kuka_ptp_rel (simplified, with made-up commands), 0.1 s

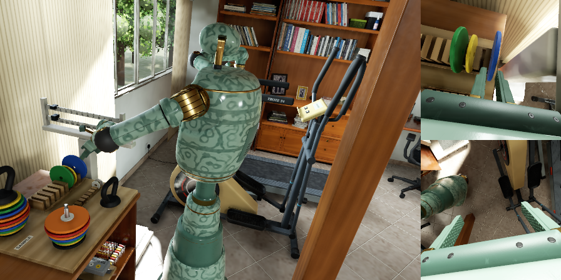R joints 101 25 72 114 34 121 -4, 85 -598 465, 0 0 -100, 0 -100 0, 110. L joints 57 29 -81 82 47 -76 -85, 577 186 169, 58 11 -81, 16 -99 -2, 18. Torso joints 527. Base. Camera -352 1074 853, 29 -87 -41, -92 -37 12

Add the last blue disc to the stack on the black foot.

R: PTP_REL {A1 -0.04, A2 -0.02, A3 0.03, A4 -0.05, A5 0.01, A6 0.03, A7 0.06}
L: PTP_REL {A1 0.15, A2 -0.46, A3 0.04, A4 -0.75, A5 0.09, A6 0.23, A7 -0.35}
